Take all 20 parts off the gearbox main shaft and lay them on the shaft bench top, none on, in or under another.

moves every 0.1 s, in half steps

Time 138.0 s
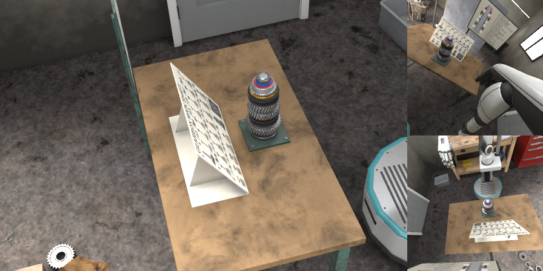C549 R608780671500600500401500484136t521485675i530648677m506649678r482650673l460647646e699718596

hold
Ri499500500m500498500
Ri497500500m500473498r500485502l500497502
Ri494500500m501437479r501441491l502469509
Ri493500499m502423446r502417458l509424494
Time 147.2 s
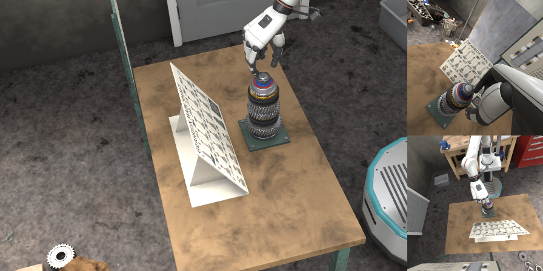C549 R521811585500600499413500450032t521531676i520605678m509562605r486558592l469556583e651731601

R514502433i499509501r500499502
R542498456l501499501
R556496482i501499500l501499501
R556498513i501496500
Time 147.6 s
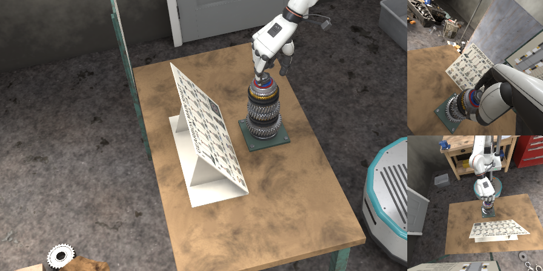C549 R530811576500600500414500450037t521531676i520616679m509562605r486557594l470555584e657728597

R545500537i502490499
R519498559i500486499
R491500569i498484499
R460500563i495487498
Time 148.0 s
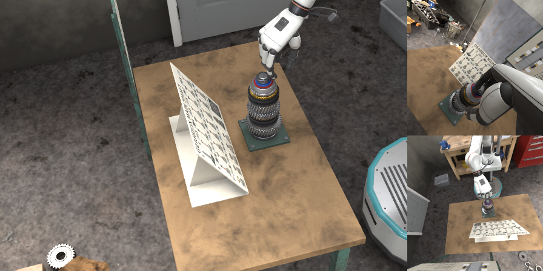C549 R534811582500600499415499447027t521531676i527596677m509562605r486557594l470555585e660726600

R438500544i494502500
R443504494i496509501
R457502462i497513502
R485502441i497515502
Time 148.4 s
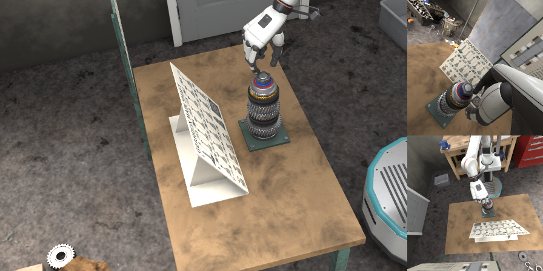C549 R521810585500600500413500450029t521531676i520601678m509562605r486557594l470555585e651732601

R515502430i498512502
R544498450i500502500
R558496479i501498500
R556496513i501495500
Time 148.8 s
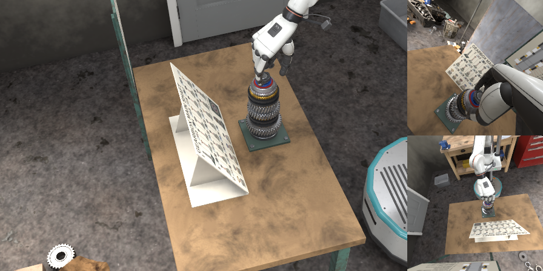C549 R530811576500600500414500450036t521531676i520615679m509562605r486557594l470555585e657728597

R545498537i501490500
R519500559i500487499
R489500570i498485498
R458502564i495490498
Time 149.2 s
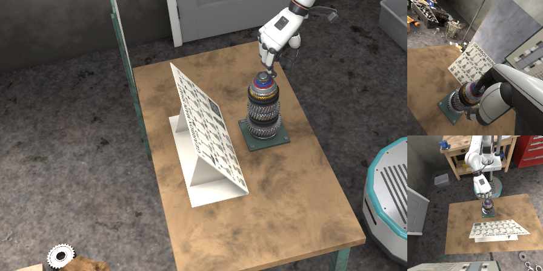C549 R533810585499600500415499448025t521531676i523592676m509562605r486557594l470555585e660726600

R440500537i496505501
R446504491i497510502
R457502462i497513502
R485502441i498515502
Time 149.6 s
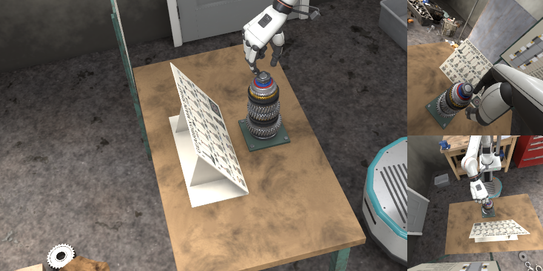C549 R521810585500600500413500450030t521531676i520602678m509562605r486557594l470555585e651732601

R516502432i499511501
R542498451i500502500
R557498480i501498500
R556498513i501495500
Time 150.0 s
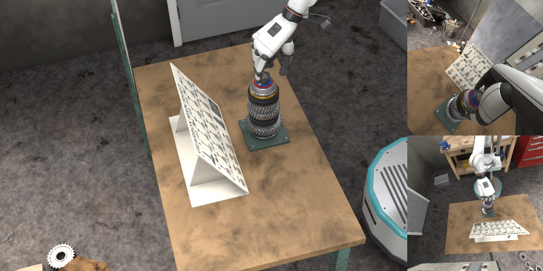C549 R530810576499600500414499450036t521531676i520615679m509562605r486557594l470555585e657728597

R546498537i501490499
R519500559i500486499
R489500570i498485498
R458500564i495490498
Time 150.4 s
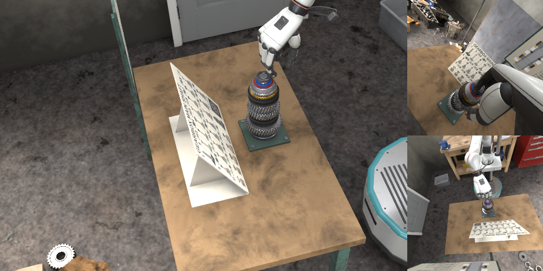C549 R533810585499600500415499448024t521531676i524591676m509562605r486557594l470555585e660726600

R440500537i495505501
R446504491i497510502
R459502461i497513502
R485502441i498514502
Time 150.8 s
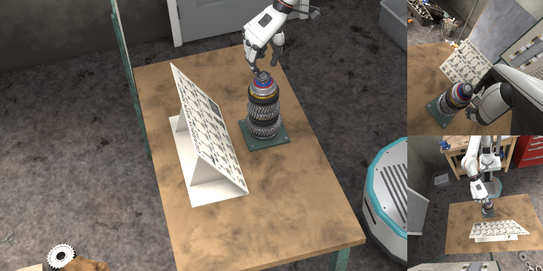C549 R521810585500600500413500450030t521531676i520603678m509562605r486557594l470555585e651731601

R515502430i499511501
R543498453
R556498482i501498500
R554498514i501496500
